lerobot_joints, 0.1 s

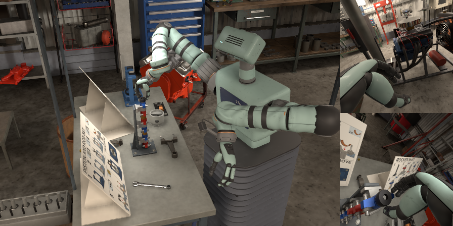R joints 139 90 -115 136 -137 124 -95, 389 -319 292, 0 0 -100, 43 -90 0, 31, tips 13 18 105, 20 61 106, 5 61 105. L joints 144 89 -120 131 -144 121 -64, 451 343 335, 47 -1 -88, -1 -100 1, 38, tips 13 -14 105, 20 -65 105, 5 -64 106. Torso joints 218. Base. Camera 957 972 1074, -41 -74 -53, -87 49 -2
{"right_j1.pos": 138.9, "right_j2.pos": 90.2, "right_j3.pos": -114.8, "right_j4.pos": 136.2, "right_j5.pos": -137.1, "right_j6.pos": 124.5, "right_j7.pos": -95.2, "right_grip.pos": 38, "right_thumb_x.pos": 12.6, "right_thumb_y.pos": 17.6, "right_thumb_z.pos": 104.6, "right_index_x.pos": 20.3, "right_index_y.pos": 61.1, "right_index_z.pos": 105.7, "right_middle_x.pos": 5.1, "right_middle_y.pos": 61.1, "right_middle_z.pos": 104.7, "left_j1.pos": 144.4, "left_j2.pos": 89.4, "left_j3.pos": -120.1, "left_j4.pos": 130.6, "left_j5.pos": -144.0, "left_j6.pos": 120.7, "left_j7.pos": -63.6, "left_grip.pos": 47, "left_thumb_x.pos": 13.0, "left_thumb_y.pos": -13.8, "left_thumb_z.pos": 104.8, "left_index_x.pos": 20.1, "left_index_y.pos": -64.6, "left_index_z.pos": 105.4, "left_middle_x.pos": 5.1, "left_middle_y.pos": -64.3, "left_middle_z.pos": 105.8, "t1.pos": 218.0, "forward.pos": 0.0, "left.pos": 0.0, "turn_left.pos": 0.0}

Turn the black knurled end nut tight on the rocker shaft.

{"right_j1.pos": 135.8, "right_j2.pos": 85.1, "right_j3.pos": -113.5, "right_j4.pos": 130.5, "right_j5.pos": -136.1, "right_j6.pos": 121.4, "right_j7.pos": -94.4, "right_grip.pos": 38, "right_thumb_x.pos": 13.1, "right_thumb_y.pos": 17.8, "right_thumb_z.pos": 104.6, "right_index_x.pos": 20.4, "right_index_y.pos": 61.3, "right_index_z.pos": 105.7, "right_middle_x.pos": 5.1, "right_middle_y.pos": 61.3, "right_middle_z.pos": 104.8, "left_j1.pos": 144.0, "left_j2.pos": 89.2, "left_j3.pos": -120.0, "left_j4.pos": 130.1, "left_j5.pos": -143.9, "left_j6.pos": 120.2, "left_j7.pos": -63.5, "left_grip.pos": 47, "left_thumb_x.pos": 13.0, "left_thumb_y.pos": -13.8, "left_thumb_z.pos": 104.8, "left_index_x.pos": 20.1, "left_index_y.pos": -63.8, "left_index_z.pos": 105.3, "left_middle_x.pos": 5.1, "left_middle_y.pos": -64.3, "left_middle_z.pos": 105.8, "t1.pos": 218.0, "forward.pos": -0.3, "left.pos": -0.1, "turn_left.pos": 0.0}
